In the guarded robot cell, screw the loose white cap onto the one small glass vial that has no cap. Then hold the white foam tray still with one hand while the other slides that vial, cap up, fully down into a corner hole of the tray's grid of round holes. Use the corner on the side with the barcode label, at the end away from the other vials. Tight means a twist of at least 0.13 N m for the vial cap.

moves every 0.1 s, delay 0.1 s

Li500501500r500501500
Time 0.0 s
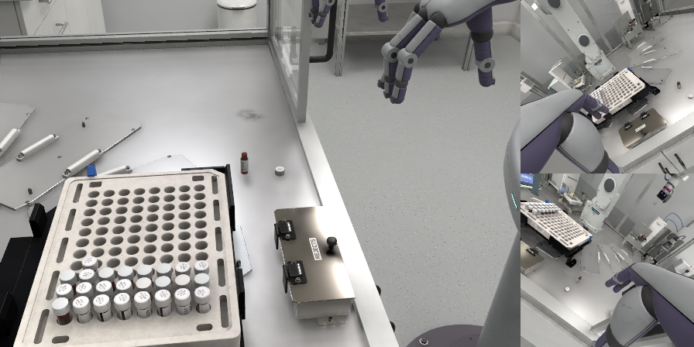C534 R543583503501600500401501486106t516488636i528615637m506616638r482616634 L554569405500600500599500515105t517512636i528385637m506384638r482384634

R498502499t500506501i499494501m500494500r501494500 L500500501501500498500t500494501i499506501m500506500r501506500
R495504497500501500500t500511501i499489501m500488500r501488500 L500501503503500495500t500489501i499511501m500512500r501512500
R490509495500502500500t500511501i499487500m500488500r501488500 L500504506505499489500t500489501i499513500m500512500r501512500
R484514491500502500500t500512500i499489500m500488500r501489500 L501505509508498483500t500488500i499511500m500512500r501512500
R479519489500503500500t500511500i499490500m500488500r501489500 L501507513512498477500t500489500i499510500m500512500r501512500
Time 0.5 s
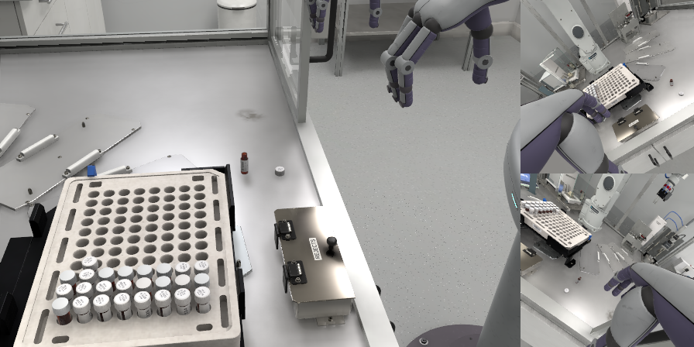C534 R540586501501600500401501488088t517499637i527603638m505604638r483604634 L555570407512599506598488515088t517501637i527398638m506396638r483396634

R476521487500504500500t500511500i499489500m500488500r501488500 L502508515515498473500t500489500i499512500m500512500r501512500
R474522486500504500500t500512500i499490500m500488500r501489500 L502509517516497472500t500488500i499511500m500512500r501512500
R475522485500504500500t500511500i499490500m500488500r501488500 L502510516517497472500t500489500i499511500m500512500r501512500
R475522486500505500500t500510500i499489500m500488500r501488500 L502511516518497472500t500490500i499512500m500512500r501512500
R474523486500505500500t500509500i499488500m500488500r501488500 L503512515519497473500t500491500i499512500m500512500r501512500
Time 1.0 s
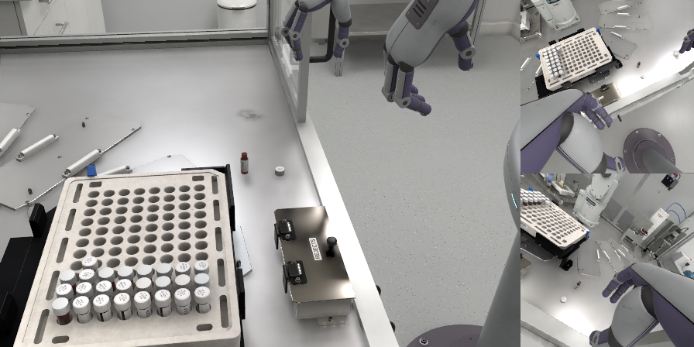C534 R526598494502600500400502495054t517516637i526587638m505586638r485587634 L558574417556575535578438508053t517484637i526414638m506414638r485414634

R474522486500504501500t500509500i499488500m500493500r501489500 L504511515519496474500t500491500i499508500m500507500r500505500
R474522486500504501500t500510500i499493500m500495500r501494500 L504512515520495474500t500490500i499506500m500505500r500505500
R474523486500504501500t500502499i500496499r500497500 L504513515521494474500t500498499i500504499r500503500
R475522486500504501500t501513497i499490498m500493499 L505512515521494475500t501487497i499511498m500507499
R474523486500504501500t500500499i500499500m500499500 L506513516522493475500t500499500i500501500m500501500
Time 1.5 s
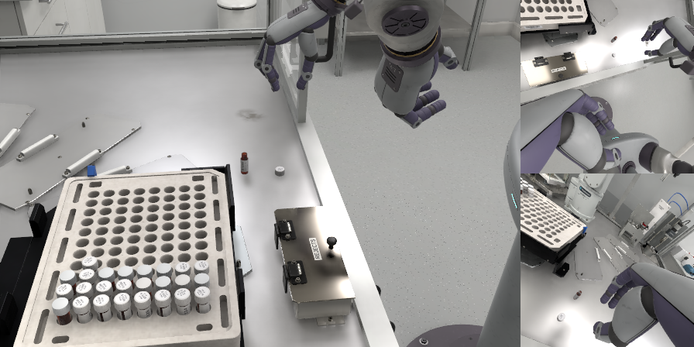C534 R512610486501600501400501503031t517527637i525574638m506576638r486575634 L561578427577523560540410483031t517473637i524426638m506425638r486425634

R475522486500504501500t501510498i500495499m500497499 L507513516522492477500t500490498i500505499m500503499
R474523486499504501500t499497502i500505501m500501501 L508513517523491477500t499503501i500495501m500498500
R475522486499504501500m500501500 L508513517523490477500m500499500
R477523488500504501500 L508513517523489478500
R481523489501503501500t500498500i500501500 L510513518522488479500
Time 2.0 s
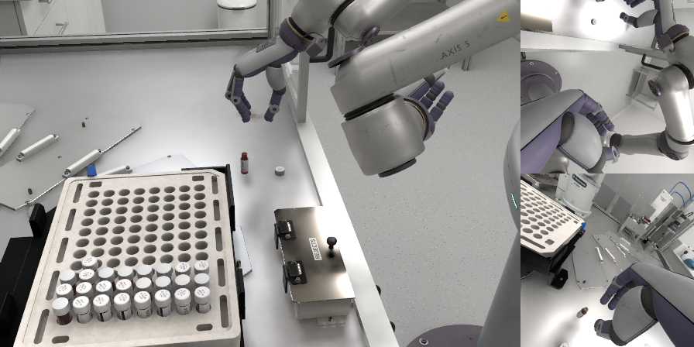C534 R499623479501600500401501511027t516530637i524573638m505573638r486575634 L565582436563462568506415447026t516469636i524427638m505426637r486425634

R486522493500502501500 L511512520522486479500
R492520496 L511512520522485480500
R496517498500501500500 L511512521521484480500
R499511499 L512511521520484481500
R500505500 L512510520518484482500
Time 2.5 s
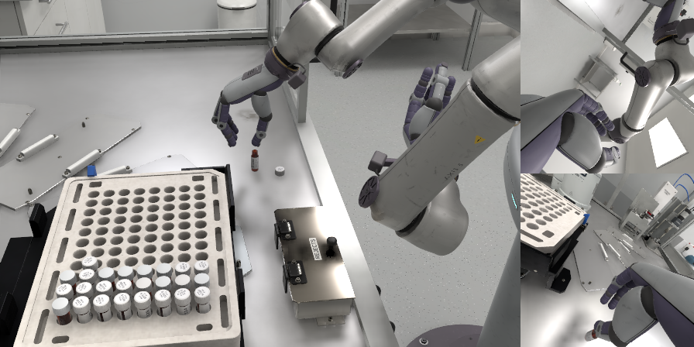C534 R493634476501600500401500514028t516529637i524573638m506574638r486575634 L568587446522418553498446416027t516470636i524426638m505426638r486425634

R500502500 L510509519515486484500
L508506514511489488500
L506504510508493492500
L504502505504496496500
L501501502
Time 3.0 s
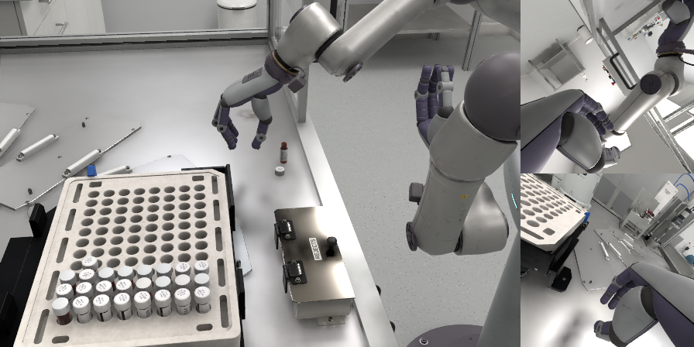C534 R493635476500600500401500514028t516529637i524573638m505574638r486575634 L571590453491406533507466406027t516470636i524426638m506426638r486425634

hold
hold
R501499500
R503496501500501500500
R506492503500503500500
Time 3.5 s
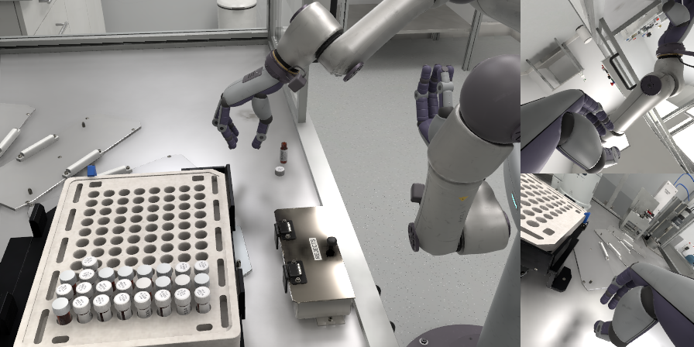C534 R494634476500600500401500514028t516529637i524573638m505574638r486575634 L571590453491406533507466406027t516470636i524426638m505426638r486425634

R513488506500505500500
R520485510500508500500
R526490513500510499500
R530498515500511499500
R528508514500510500500
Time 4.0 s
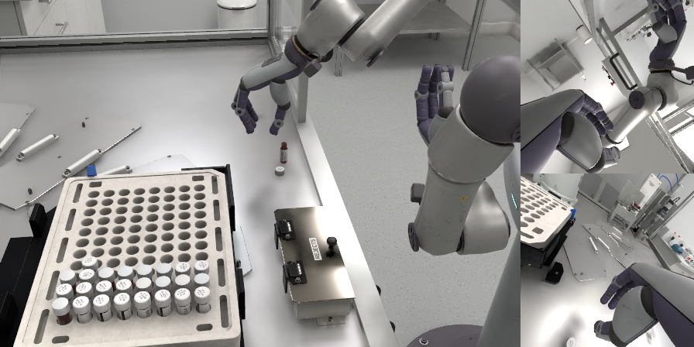C534 R502629480500600500403500526028t516529637i524573638m506574638r486575634 L571590453491406533507466406027t516470636i524426638m505426638r486425634

R523514512500509500500
R516514508500506500500
R509510504500503500500
R504506502
hold
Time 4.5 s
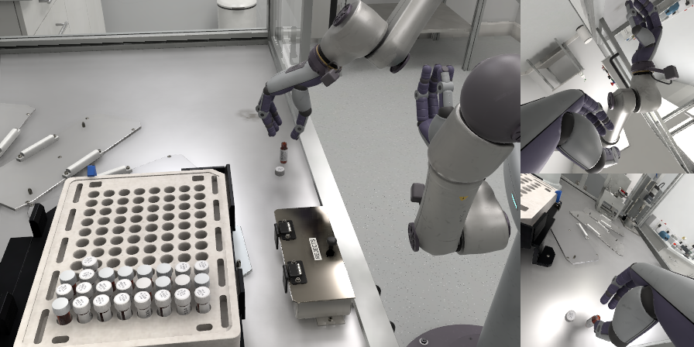C534 R513634485500600500408499539028t516529637i524573638m505574638r486575634 L571590453491406533507466406027t516470636i524426638m506426638r486425634

hold
hold
R500503500
R499507500
R499511500
R500513500
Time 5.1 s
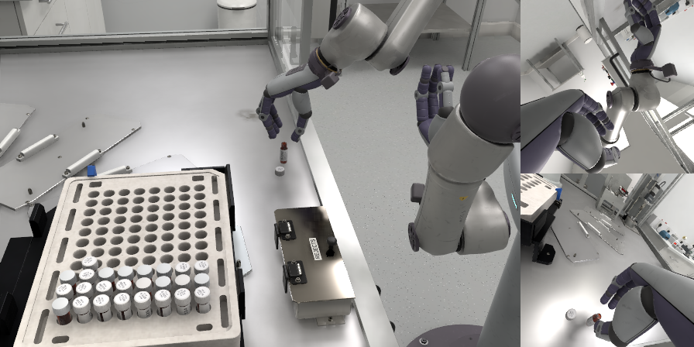C534 R513636486500600500408500539028t516529637i524573638m506574638r486575634 L571590453491406533507466406027t516470636i524426638m506426638r486425634

R500514501
R500514501
R500511500
R500507500
hold
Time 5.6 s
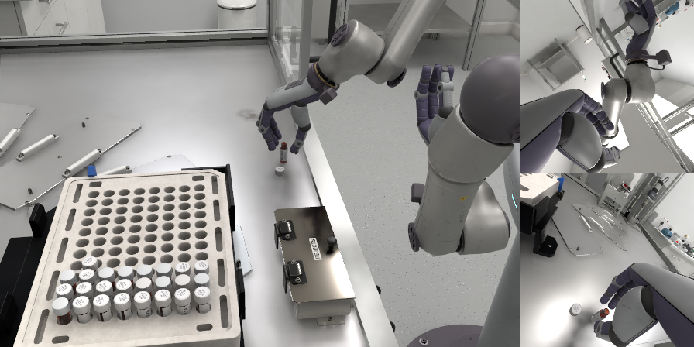C534 R513643486500600500408500539028t516529637i524573638m505574638r486575634 L571590453491406533507466406027t516470636i524426638m506426638r486425634

hold
hold
Rt500505500i500495500m500495500r501494500
hold
Rt500505500r501494500
Rt500504500i500495500m500495500r501494500
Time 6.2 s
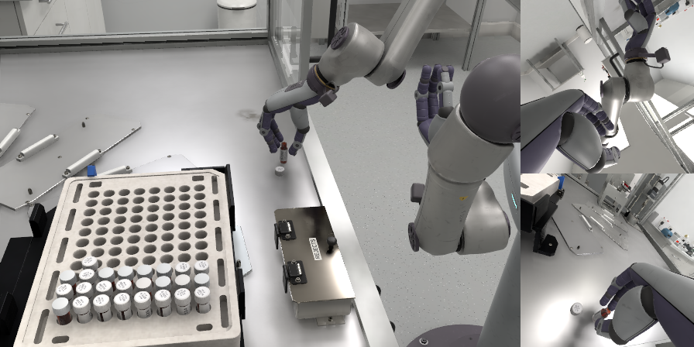C534 R513644486500600500408500539020t517533637i524569638m505570638r487570634 L571590453491406533507466406027t516470636i524426638m506426638r486425634

Rt500504500i500495500m500495500r501494500
Rt500504500i500495500r501494500
Rt500504500i500495500m500495500r501494500
Rt500504500i500495500m500495500r501494500
Rt500504500i500495500m500495500r500495500
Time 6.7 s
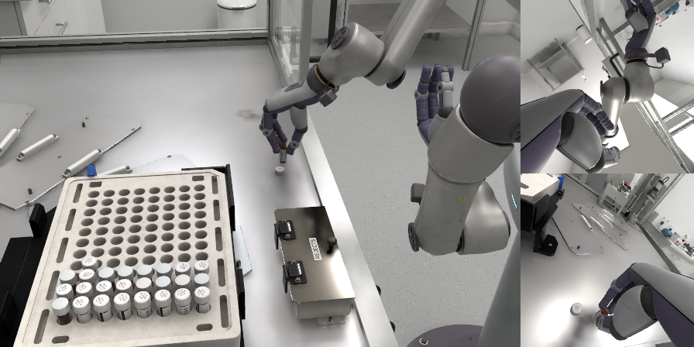C534 R513644486500600500408500539009t517538637i523563638m505563638r487561634 L571590453491406533507466406027t516470636i524426638m505426638r486425634

Rt500499500i500500499m500495500
Ri500501499m500495500
Rt501508498i500495498m500500499r500498500
Rt501513496i499492498m500499498
Rt501510498i499493499m500500499
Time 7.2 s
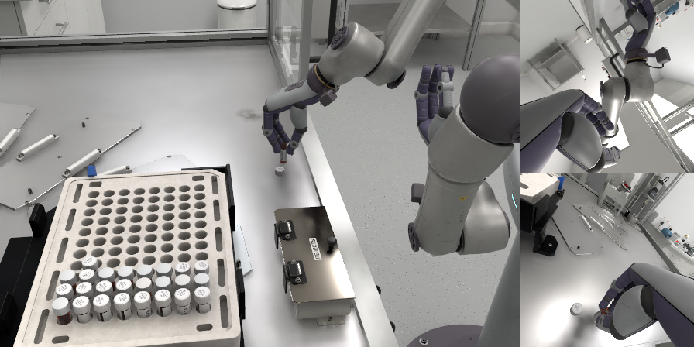C534 R513644486500600500408500539005t517539637i523561638m505559638r488556634 L571590453491406533507466406027t516470636i524426638m505426638r486425634

Ri499493498m500497498
Rt502510497i499492497
hold
Rt502512496
Ri499492497
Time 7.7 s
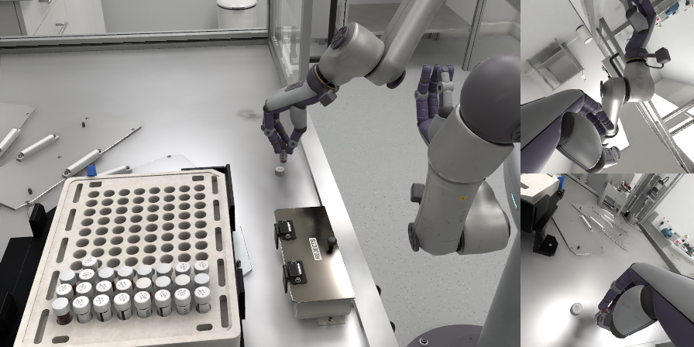C534 R513644486500600500408500539003t516540637i523560638m506559637r488555634 L571590453491406533507466406027t516470636i524426638m505426638r486425634

R500499500
R500496500i499491497m500497499
R500489499t503512496
R501482499499501500500
R506474498t503513496i499490496
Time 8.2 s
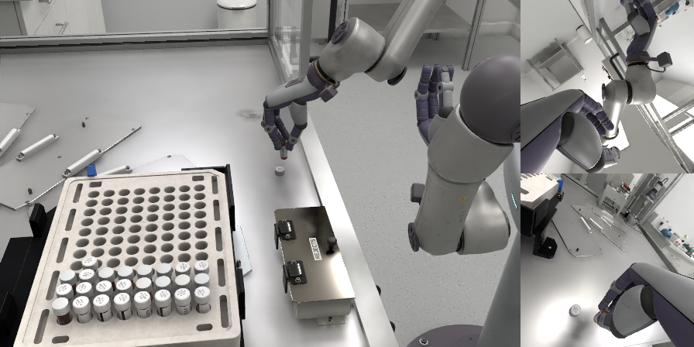C534 R513641486500600500408500539003t516541637i523561638m506559637r488555634 L571590453491406533507466406027t516470636i524426638m506426638r486425634

R512466495498501500500m500496498
R519457491497501500500
R526453489497501500500
R531450487496501499500t503514495i499489496
R533449486495501499500t503515495
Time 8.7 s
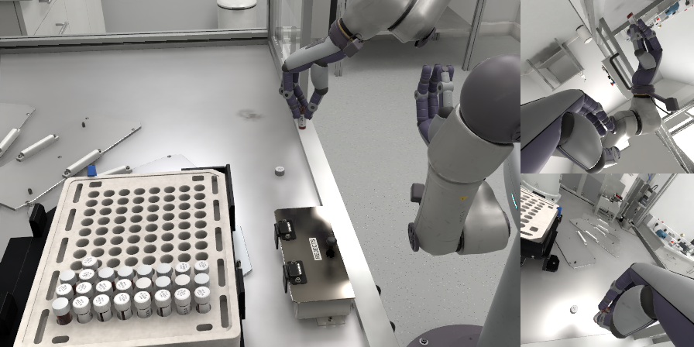C534 R523619481499600495409501541003t516541637i523560638m505559637r488555634 L571590453491406533507466406027t516470636i524426638m505426638r486425634

R536448485494501499500
R536450485494501498500
R538452484494500498500
R541454483493500498500
R542458482493499497500
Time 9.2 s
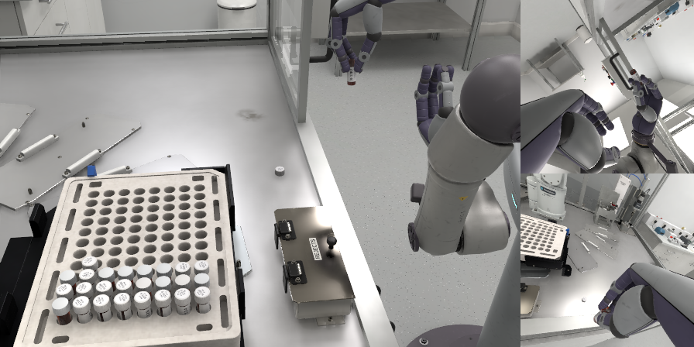C534 R543591472500599484409507541003t516541637i523560638m505559637r488555634 L571590453491406533507466406027t516470636i524426638m505426638r486425634

R544461481492499496500
R542468482492498496500
R539476482492498496500
R530487484494498496500
R521498488496499497500
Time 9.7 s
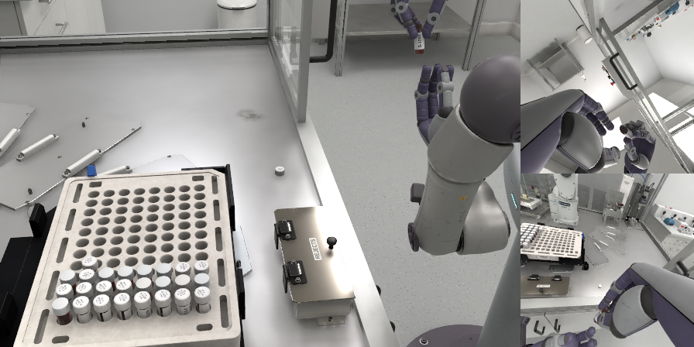C534 R565574462506595469409518537003t516541637i523560638m505559637r488555634 L571590453491406533507466406027t516470636i524426638m505426638r486425634

R512505492498499498500
R505507495
R500505497
hold
hold
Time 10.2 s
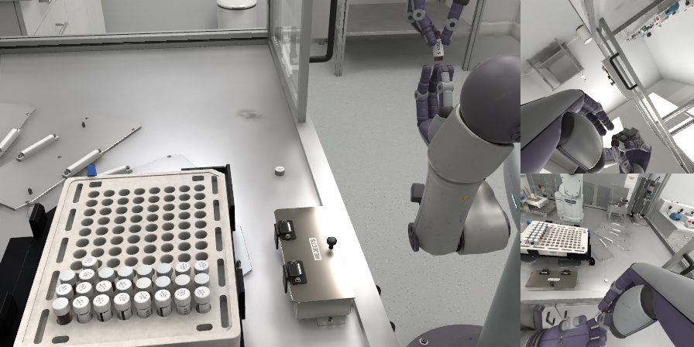C534 R570576458509594467409521535003t516541637i523560638m506559637r488555634 L571590453491406533507466406027t516470636i524426638m505426638r486425634

R500500500t504514495i499488495m500497499
hold
R500501500499501501500
R500503500498501503500
R500505499498501504500
R500508499498502505500
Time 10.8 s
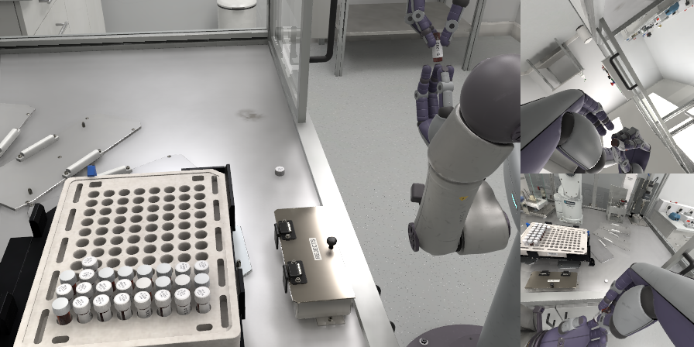C534 R570576458507594466409520536003t516541636i523560638m505559637r488555634 L571590453491406533507466406027t516470636i524426638m506426638r486425634

R501510498498502504500
R502511497498501502500
R501509497
R501506498
R500504498
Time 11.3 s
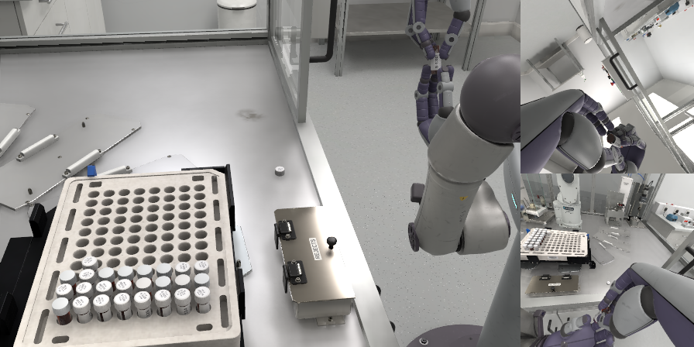C534 R570581457501593463409516537003t516541636i523560638m505559637r488555634 L571590453491406533507466406027t516470636i524426638m505426638r486425634

hold
hold
hold
Lt500496500i499505500m500504500r500505500
hold
Lt500496500i499506500m500504500r500505500
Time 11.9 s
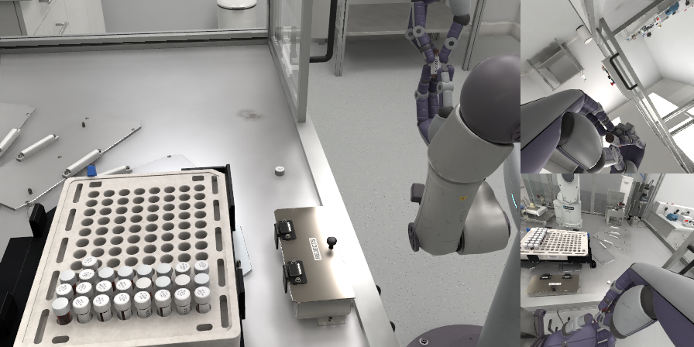C534 R570582456501593463409516537003t516541636i523560638m505559637r488555634 L571590453491406533507466406024t516469636i524429638m505428638r486428634

Lt500497500i499506500m500504500r500505500
Lt500497500i499506500m500504500r500505500
Lt500497500i499506500m500504500r500505500
Lt500497500i499506499m500504500r500505500
Lt500496500i500501499m500504500r500505500
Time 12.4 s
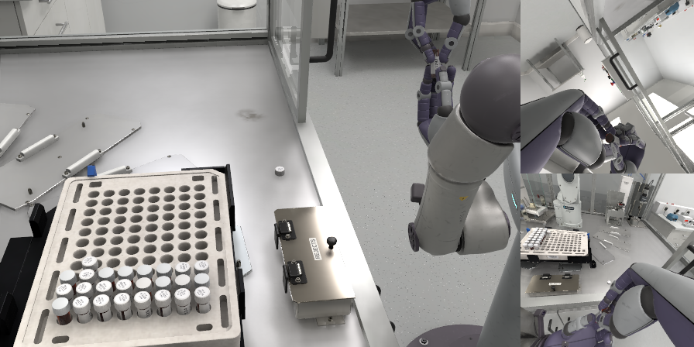C534 R570582456501593463409516537003t516541636i523560638m505559638r488555634 L571590453491406533507466406013t516464637i524436638m505434638r487435634

Lt500501500m500504500r500505500
Lm500504500r500506500
Lm500504500
Li500499500m500504500
Lm500505500
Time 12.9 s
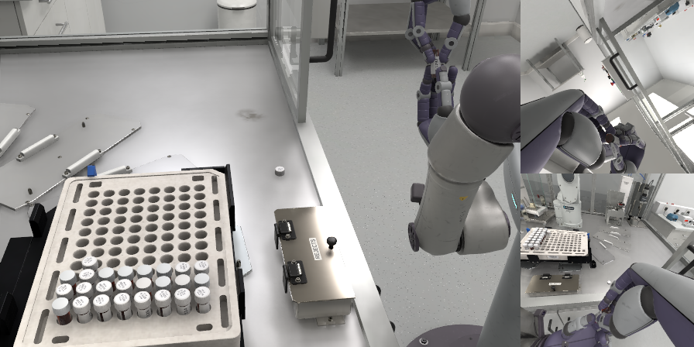C534 R570582456501593463409516537003t516541636i523560638m505559638r488555634 L571590453491406533507466406010t516465637i524437638m505440638r488443634

Lt501488497i500506498m500502499r500499500
Ri499487495m500498499 Lt503475492i499514495m500505497r500500499
Lt503471489i499517494m500505496
Lt503475490i499518493m500505497r500501500
Lt504476490i498521492m500505498r500501501
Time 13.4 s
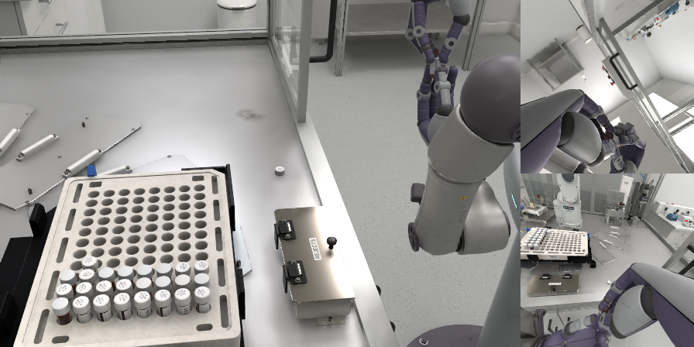C534 R570582456501593463409516537003t516541636i523560638m505560638r488555634 L571590453491406533507466406001t516458635i524435638m506445635r488443633

Lt504476490i498523490r500502501
Lt505475489i498524490
Lt505474489i498524490
Rt503507498i499494497m500499499 Lt505473488i498525489m500504498
Rt501500500i500501500m500499500 Lt505472488
Rt500499500m500501500r500501500 Lt505472487i498526488
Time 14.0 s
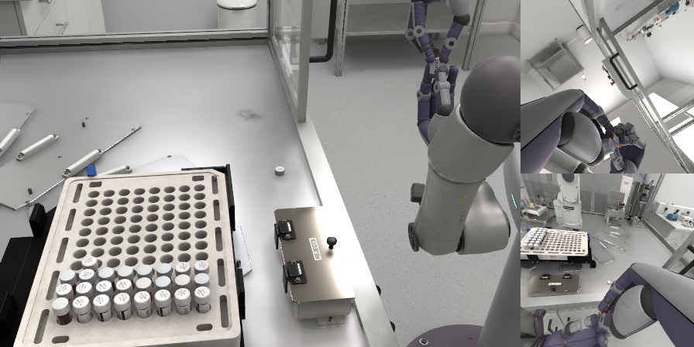C534 R570582456501593463409516537003t516540636i523559638m505560638r488555634 L571590453491406533507466406000t516457635i524435639m505447635r488445634

Rt500499500i500502500m500502500r500502500
Rt500499500i500502500m500503500r500503500
Rt500498500i500503500m500503500r500504500
Rt501492499i501509500m500510500r499511500 Lt507473488i498527488m500502499
Rt501486499i501513500m500513500r499515500
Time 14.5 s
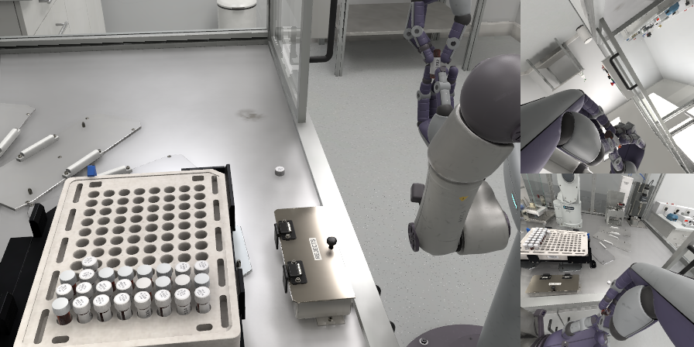C534 R570582456501593463409516537009t515537637i523563638m506563638r488558634 L571590453491406533507466406000t514456635i524435639m506448635r488445634

Rt501490500
Rt501496500r499509499
Rr500505500
Rt500501500 Lt509473488m500502500
R500498501
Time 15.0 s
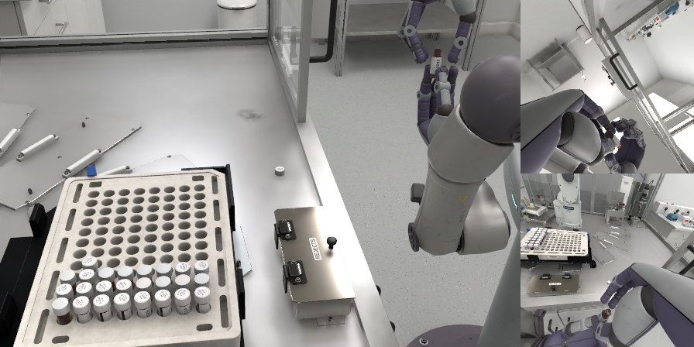C534 R570582456501593463409516537032t516527636i525575638m505575638r486575634 L571590453491406533507466406000t514456635i524435639m506448635r488445634

R500496502r500501500
R499491503
R498486505 Li498528487
R496485507501498500500
R490487508502495500500
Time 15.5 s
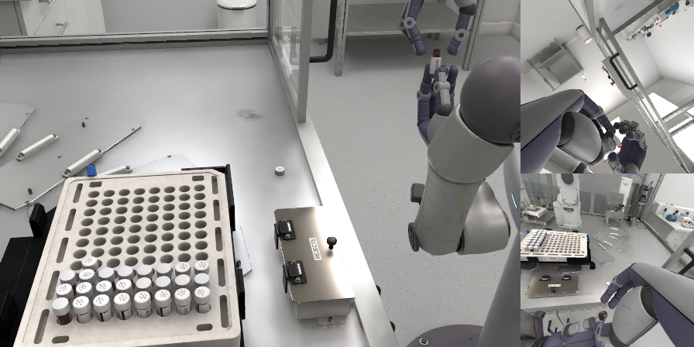C534 R570579457501593463409516537032t516527636i525576638m505576638r486576634 L571590453491406533507466406000t515456635i524435639m505448636r488445634

R481494509503489500500
R471505510505482500500
R463517510506476500500
R457528509507472501500
R455534510506470503500
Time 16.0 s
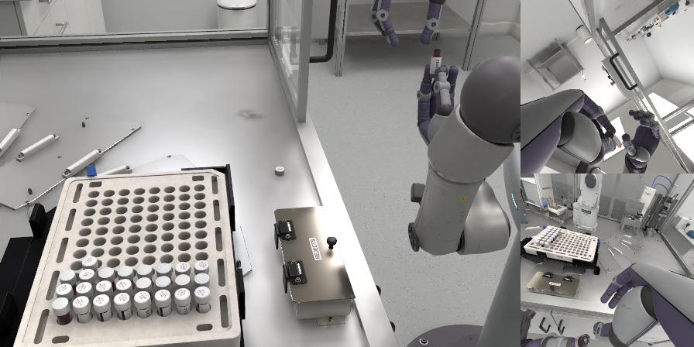C534 R558579463511595471402515513032t516527636i525576638m506576638r486577634 L571590453491406533507466406000t515456635i524435639m506448636r488445634

R455540510506470504500 Lt509473487i498529486m500501499
R458542510505471505500
R459546510504473506500 L500500500
R461548510504474507500
R465549508504476508500
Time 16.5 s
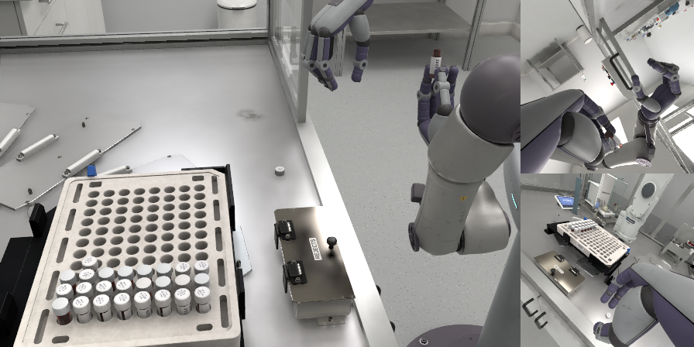C534 R534601469516598488409510461032t516527636i525576638m505576638r486577634 L571590453491406533507466406000t515456635i524435639m506447636r488445634

R466551508503478508500 Lt509474488m500500501
R467552509503479508500
R472548508503482508500
R477545506503486507500
R484537504502490505500
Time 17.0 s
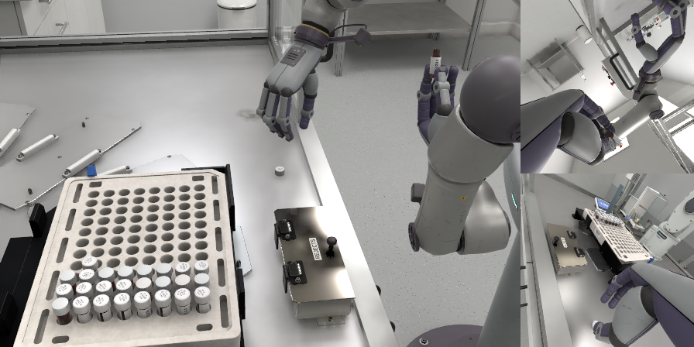C534 R516628474505600498431502428032t516527636i525576638m505576638r486577634 L571590453491406533507466406000t516457635i524435639m505447637r488445634

R491529502501494503500
R497519501
R499512501
R500506500
Lt509474488i498530485m500500499
